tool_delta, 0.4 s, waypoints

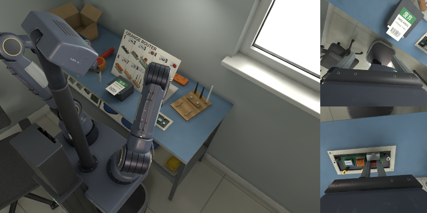R 41 1095 816, 0 100 0, -78 0 62, 17. L -301 907 876, 0 100 0, 98 0 -22, 110. Base. Camera 1119, 7 79 61, 100 -8 0

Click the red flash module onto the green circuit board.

R500500498500500500483 L500500500 B500500500
